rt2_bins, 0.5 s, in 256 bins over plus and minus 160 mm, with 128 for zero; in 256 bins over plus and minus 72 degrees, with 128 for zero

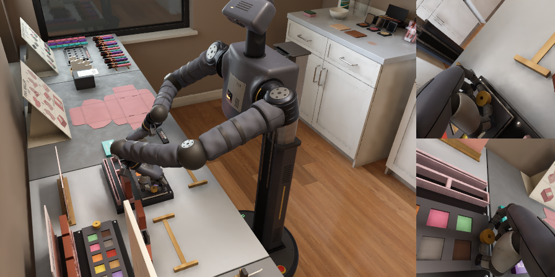R 468 -212 41, 0 1 -100, 92 -39 0, 11, tips 17 29 106, 18 65 107, 6 45 63, -10 42 56, -22 41 51. L 470 44 41, 0 0 -100, 95 -32 0, 11, tips 18 -29 106, 18 -65 107, 6 -45 63, -10 -43 56, -22 -42 51. Base. Camera 726 1104 1019, -34 -75 -56, -91 41 1

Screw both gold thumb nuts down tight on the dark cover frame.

0 129 128 128 127 128 158 208 127 119 130 126 137 130 128 128 128 128 127 128 128 128 128 128 128 128 128 128 157 209 128 136 130 126 119 130 128 128 128 128 129 128 128 128 128 128 128 128
